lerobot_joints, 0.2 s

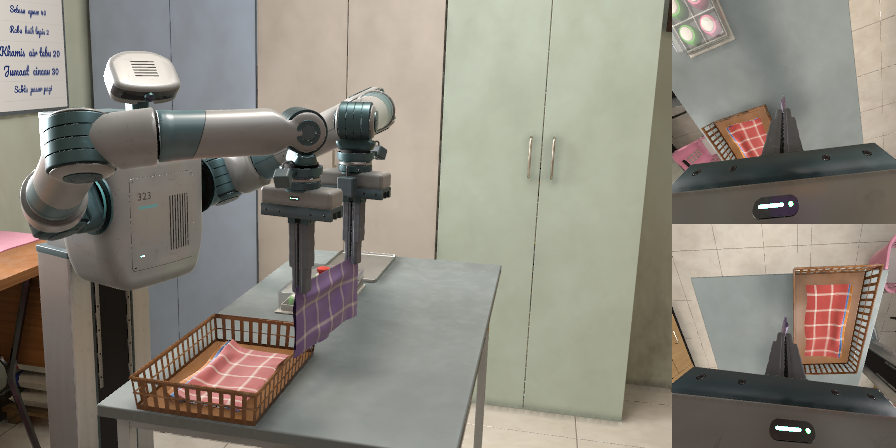R joints 117 31 -104 87 -66 91 -45, 645 -174 200, 0 2 -100, -99 -15 0, 2. L joints 117 17 -101 87 -64 87 -15, 613 31 202, 1 -2 -100, 99 15 0, 2. Torso joints 557. Base. Camera 1380 -1154 569, -55 81 -21, 82 57 2
{"right_j1.pos": 117.2, "right_j2.pos": 30.7, "right_j3.pos": -104.3, "right_j4.pos": 86.9, "right_j5.pos": -66.4, "right_j6.pos": 90.7, "right_j7.pos": -44.9, "right_grip.pos": 2, "left_j1.pos": 117.0, "left_j2.pos": 17.1, "left_j3.pos": -101.4, "left_j4.pos": 86.9, "left_j5.pos": -64.4, "left_j6.pos": 87.5, "left_j7.pos": -14.6, "left_grip.pos": 2, "t1.pos": 556.6, "forward.pos": 0.0, "left.pos": 0.0, "turn_left.pos": 0.0}

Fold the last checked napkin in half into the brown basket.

{"right_j1.pos": 117.2, "right_j2.pos": 34.8, "right_j3.pos": -103.9, "right_j4.pos": 89.3, "right_j5.pos": -67.3, "right_j6.pos": 91.7, "right_j7.pos": -50.2, "right_grip.pos": 3, "left_j1.pos": 117.8, "left_j2.pos": 13.9, "left_j3.pos": -101.1, "left_j4.pos": 88.6, "left_j5.pos": -63.3, "left_j6.pos": 85.9, "left_j7.pos": -6.1, "left_grip.pos": 3, "t1.pos": 556.6, "forward.pos": -0.1, "left.pos": 0.1, "turn_left.pos": 0.0}
